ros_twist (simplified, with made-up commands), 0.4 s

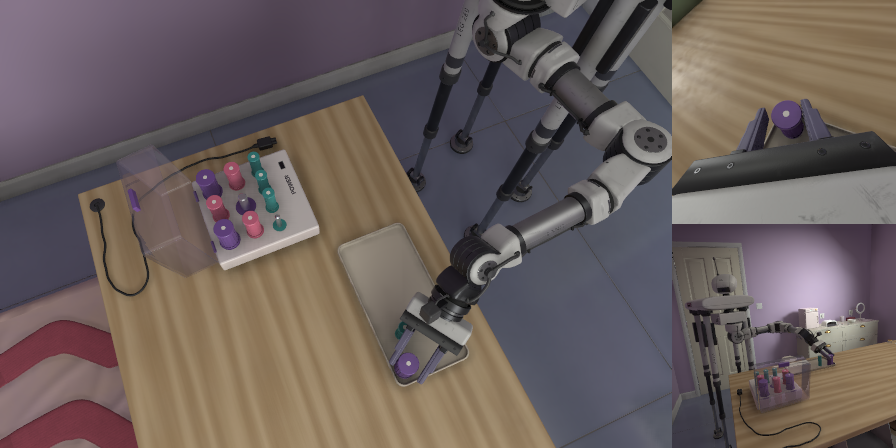R 848 329 59, 80 19 -58, 23 -97 -1, 46. Base. Camera 1021 330 959, -27 -29 -92, -73 68 0

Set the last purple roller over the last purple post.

twist: {linear: {x: 0.000, y: 0.000, z: 0.000}, angular: {x: 0.00, y: 0.00, z: 0.00}}
gripper: {position: 0.026}
cmd_vel: {linear: {x: 0.000, y: 0.000}, angular: {z: 0.000}}
